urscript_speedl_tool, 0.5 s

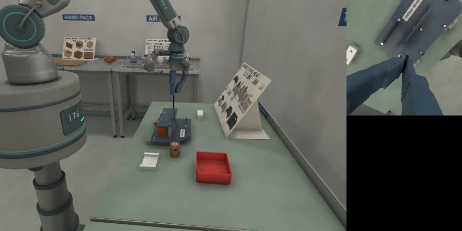R 6 300 1011, -6 100 -2, -95 -6 -30, 4. Base. Camera 1324, 1 38 92, 100 -1 0

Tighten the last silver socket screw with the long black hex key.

speedl(in_tool([0.000, 0.001, 0.000, 0.01, -0.01, 0.13]), a=5)
rq_move(255)
set_base([0.000, 0.000, 0.000])
